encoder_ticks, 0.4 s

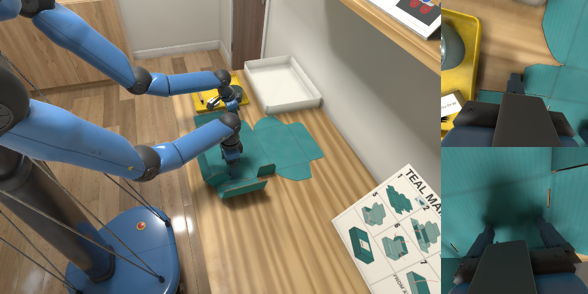R joints -25 25 61 0 -85 25, 530 -5 15, 0 0 -100, 0 -100 0, 93. L joints 4 26 57 1 -67 -5, 642 255 15, 28 0 -96, 0 -100 0, 0. Torso joints 749. Base. Camera 323 -628 867, 18 64 -75, 96 -28 -2
1763,2329,2739,2047,1077,2332,93,2099,2347,2692,2063,1287,1993,0,749,0,0,2048

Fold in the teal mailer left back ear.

1763,2335,2707,2045,1102,2332,94,2085,2357,2674,2059,1293,2007,0,748,0,0,2048
